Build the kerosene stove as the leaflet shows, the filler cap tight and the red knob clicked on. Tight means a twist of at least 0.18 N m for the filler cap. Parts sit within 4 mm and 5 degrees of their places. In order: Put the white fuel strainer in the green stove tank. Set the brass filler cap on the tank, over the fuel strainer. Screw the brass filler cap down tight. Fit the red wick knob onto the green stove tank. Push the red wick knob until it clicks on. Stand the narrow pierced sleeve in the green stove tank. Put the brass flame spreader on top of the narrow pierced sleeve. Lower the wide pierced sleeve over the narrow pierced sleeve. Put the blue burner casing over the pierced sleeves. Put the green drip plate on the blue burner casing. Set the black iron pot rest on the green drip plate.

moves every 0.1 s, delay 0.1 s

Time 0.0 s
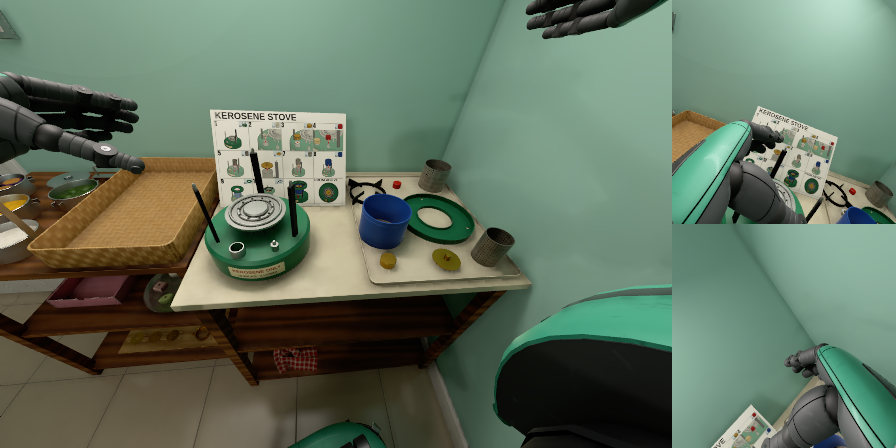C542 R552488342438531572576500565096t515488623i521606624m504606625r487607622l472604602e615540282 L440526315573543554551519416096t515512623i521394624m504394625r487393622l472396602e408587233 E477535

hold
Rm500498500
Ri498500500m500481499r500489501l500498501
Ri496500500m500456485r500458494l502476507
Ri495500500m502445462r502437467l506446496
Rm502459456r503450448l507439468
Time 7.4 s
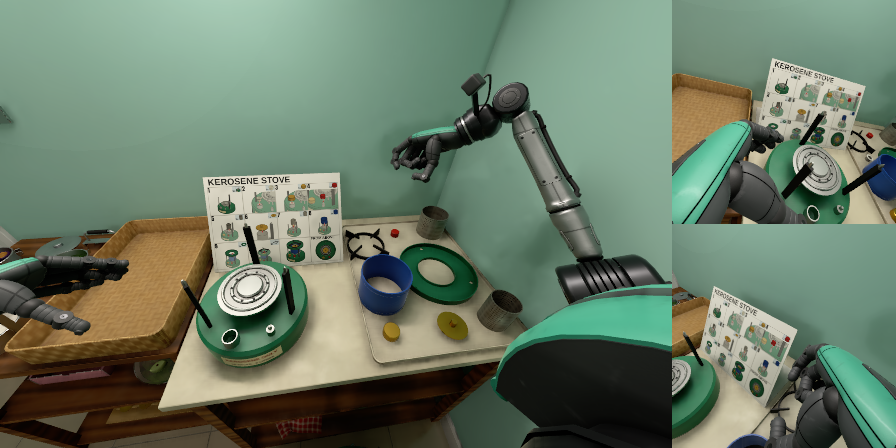C537 R539559372458587472444500583028t516517607i516577607m506544574r490540566l478539559e596565300 L412577298578559520531491405096t515512623i521394624m504394625r487393622l472396602e404594199 E477535

R492544513508476490500 L499523481
R492546512509476491500 L497517489499501500500
R492547511510475493500 L498508496
R493548510511475493500 L499502499
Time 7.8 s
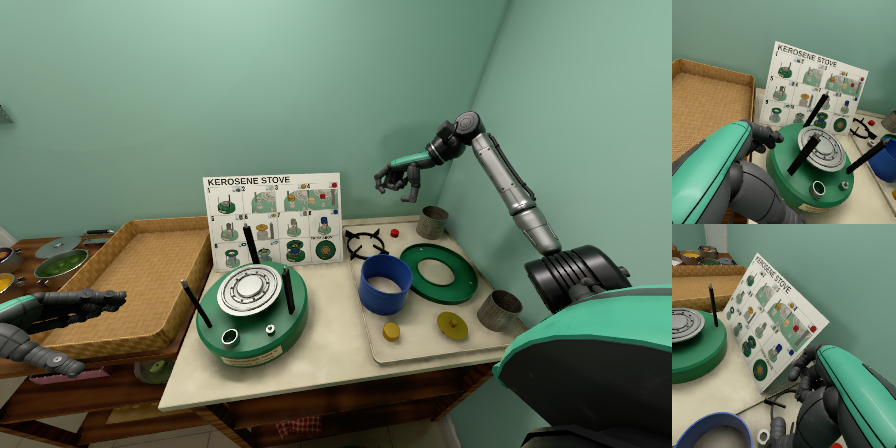C537 R536576376478593471422500563028t516517607i516577607m506544574r490540566l478539559e590566304 L411584292579559518530490405096t515512623i521394624m504394625r487393622l472396602e408596193 E477535

R494549509512475494500
R495550506512475495500
R496551502512475496500
R498552499512475497500
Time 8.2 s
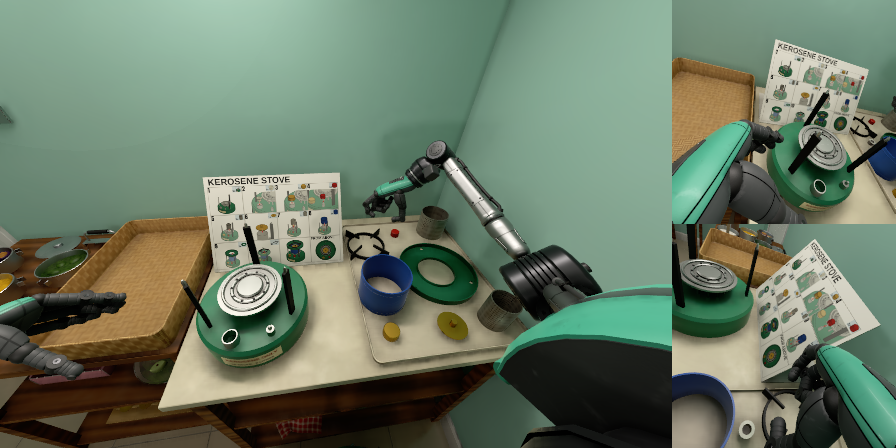C537 R534599380495598483404500527028t516517607i516577607m506544574r490540566l478539559e582570306 L411584292578559518530489405096t515512623i521394624m504394625r487393622l472396602e408596193 E477535

R500554496512475498500 L500500500
R501553493512477499500
R502545493509483500500
R501535496506489501500
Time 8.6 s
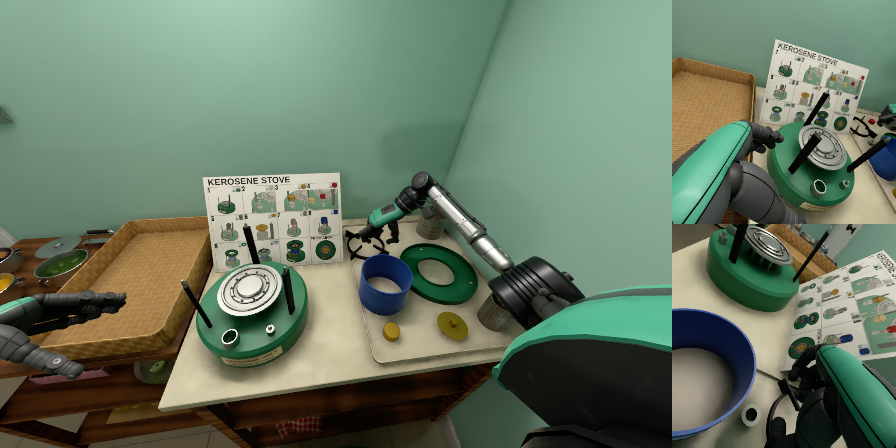C537 R535621378500600498400500496028t516517607i516577607m506544574r490540566l478539559e580576304 L411584292578559518530489405096t515512623i521394624m504394625r487393622l472396602e408596193 E477535

R500519499
R500507499
hold
hold
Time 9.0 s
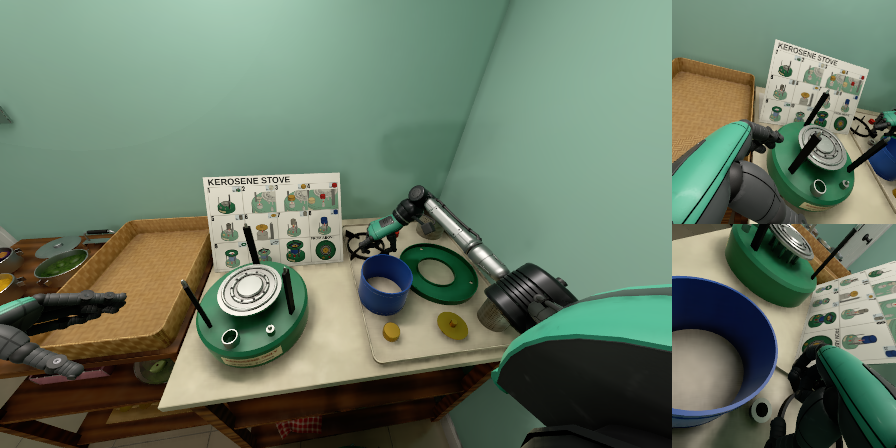C537 R535626378500600500400500492028t516517607i516577607m506544574r490540566l478539559e579577303 L411584292579559518530489405096t515512623i521394624m504394625r487393622l472396602e408596193 E477535

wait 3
R500499500
hold
hold
R502511500
R505523500
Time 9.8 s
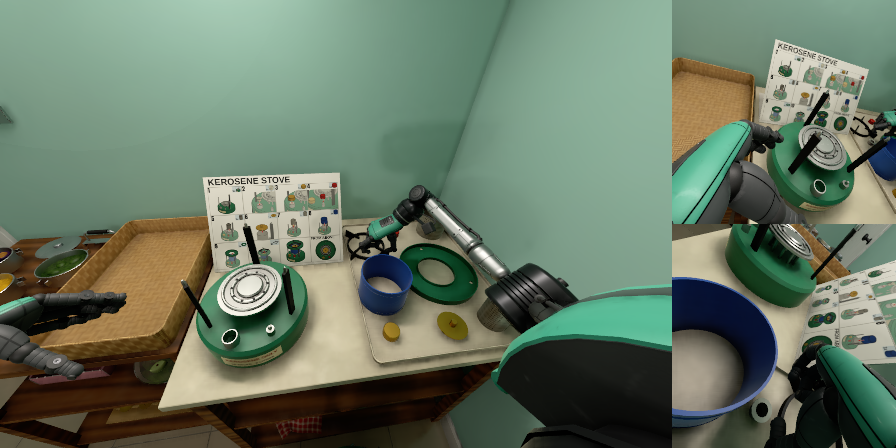C537 R535627378500600501400500492028t516517607i516577607m506544574r490540566l478539559e579577303 L411584292579559518530489405096t515512623i521394624m504394625r487393622l472396602e408596193 E477535

R504528500
R503524500501500500500
R501518500
R500512500
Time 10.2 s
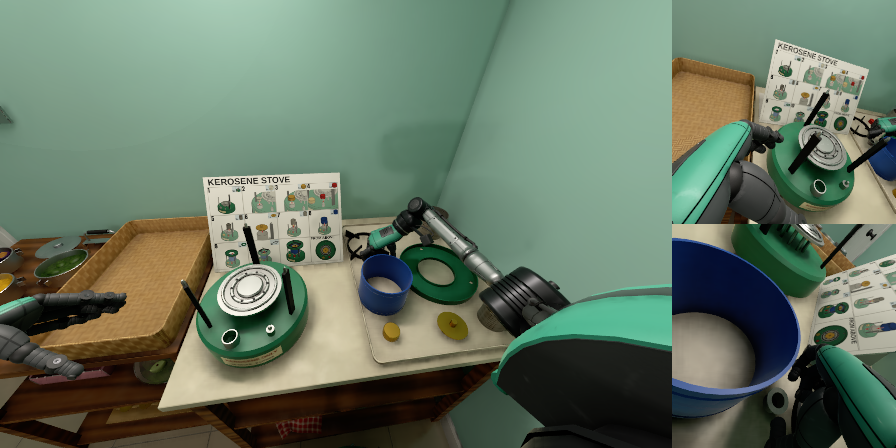C537 R537637378500600501400500492028t516517607i516577607m506544574r490540566l478539559e577579303 L411584292578559518530489405096t515512623i521394624m504394625r487393622l472396602e408596193 E477535

R500505500
hold
hold
Rt500502500i500497500
Rt501505500i501495500
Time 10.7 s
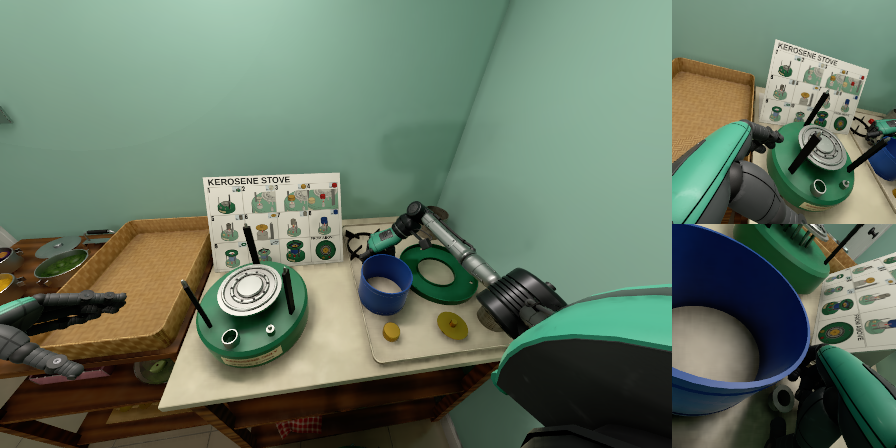C537 R537638378500600501400500492028t516517607i516577607m506544574r490540566l478539559e576580303 L411584292578559518530489405096t515512623i521394624m504394625r487393622l472396602e408596193 E477535

R500500500t501505500
Rt501504500i501495500
Ri500495500
Ri500495500
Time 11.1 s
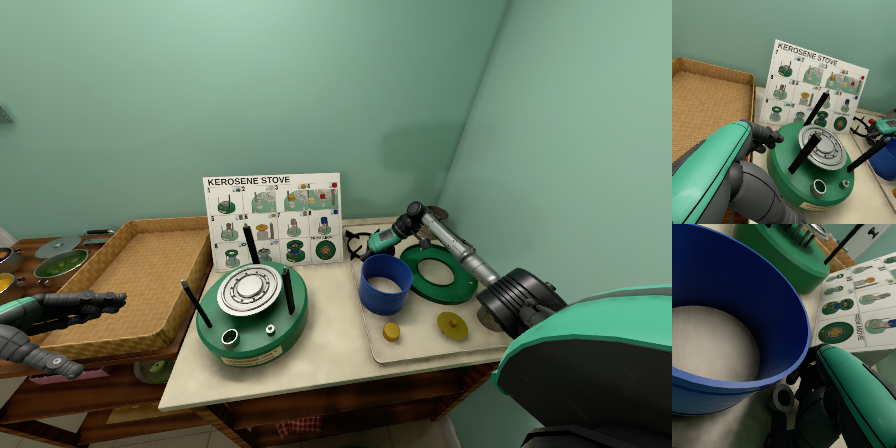C537 R537638378500600501400500492019t517523607i517570607m506544574r490540566l478539559e576580303 L411584292579559518530489405096t515512623i521394624m504394625r487393622l472396602e408596193 E477535

Rt500501500i500495501
Rt500503500i500495500
Rt500504500i500495500
Rt501504500i501495500
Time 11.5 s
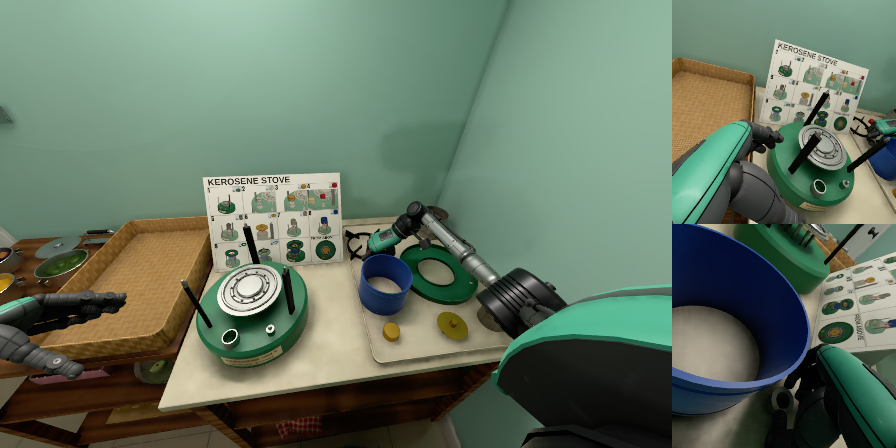C537 R537638378500600501400500492015t517524607i517566608m506544574r490540566l478539559e576580303 L411584292579559518530489405096t515512623i521394624m504394625r487393622l472396602e408596193 E477535

Rt500501499i501497499m500500499r500500499
Rt500504498i501495497m500500497r500500497l501501498
hold
Rm500500497r500500497l501501497
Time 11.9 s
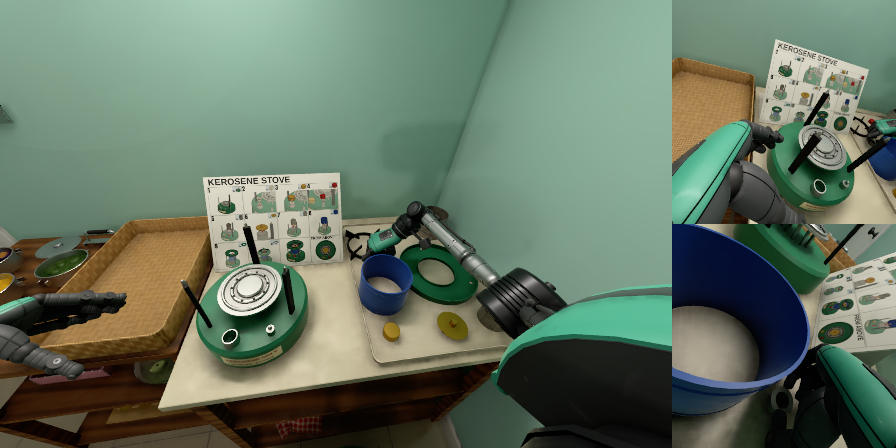C537 R537638378500600501400500492015t517525607i518565608m506544572r490540564l479539558e576580303 L411584292579559518530489405096t515512623i521394624m504394625r487393622l472396602e408596193 E477535

Rt500503498i501495498m500500497r500500497
hold
Rm500500497r500500497l500500498
R500499500
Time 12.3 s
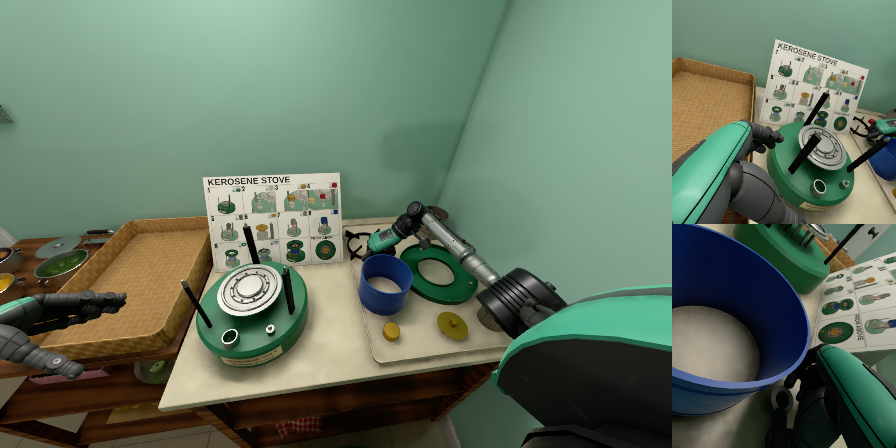C537 R537638378500600501400500492015t518525607i518566608m506544569r490540561l479540555e576580303 L411584292579559518530489405096t515512623i521394624m504394625r487393622l472396602e408596193 E477535

R500493500m500500497r500501497l500500498
R499485500
R495474499t499502498m500501498l500501498
R490465498
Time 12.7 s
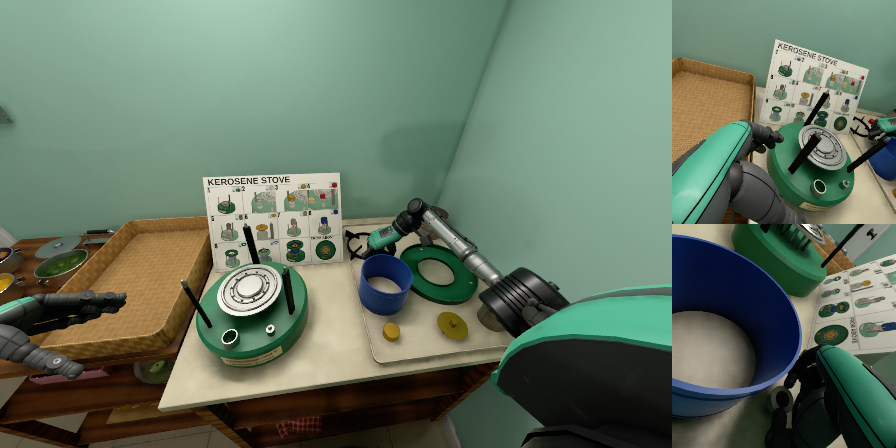C537 R536633378500600501400500492015t518525607i518566609m506544566r490541558l479540553e578579302 L411584292579559518530489405096t515512623i521394624m504394625r487393622l472396602e408596193 E477535

R480459496500499500500r499501499
R470457494
R461460490
R456464487499499500500
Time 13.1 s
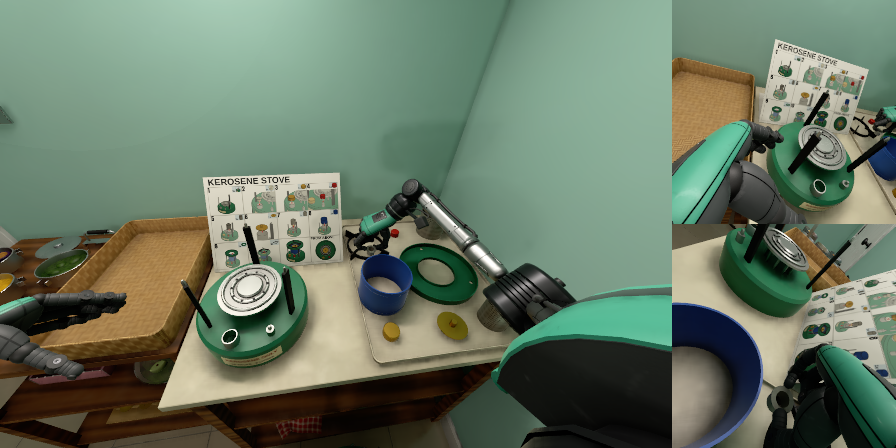C537 R524616376500600501400500491015t517525607i518566609m506545565r490542557l478541552e578577304 L411584292579559518530489405096t515512623i521394624m504394625r487393622l472396602e408596193 E477535

R453471484499498500500
R451475481
R451480478500499500500e487502504
R451483475500499501500
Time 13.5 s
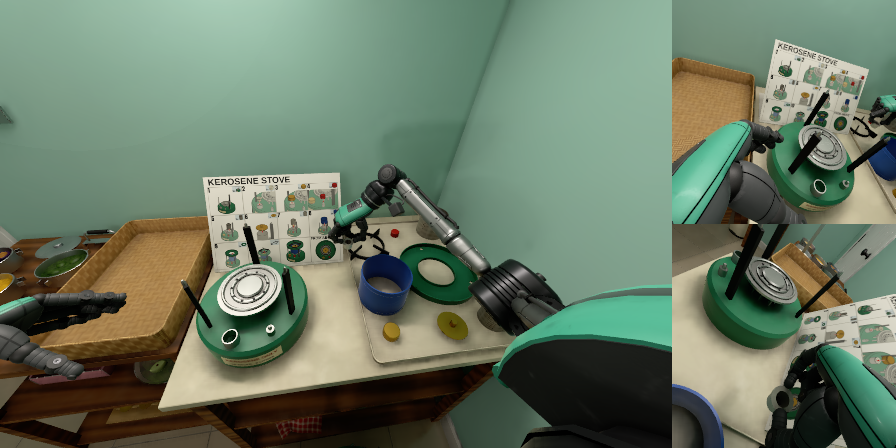C537 R507606369500600501401500489015t517525607i518566609m506545565r490542557l478541552e573578306 L411584292579559518530489405096t515512623i521394624m504394625r487393622l472396602e408596193 E477535

R452486472500499501500
R452488470500498501500
R453491468
R454493466500499500500
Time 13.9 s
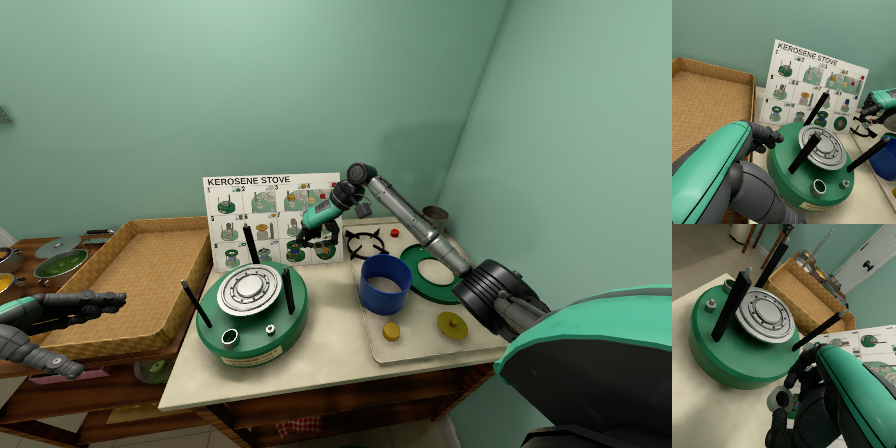C537 R485600356500600501401500487015t517525607i518566609m506545565r490542557l478541552e565580307 L411584292578559518530489405096t515512623i521394624m504394625r487393622l472396602e408596193 E477535

R456495463500499500500
R458497461500498500500
R460499459
R461501457500499501500
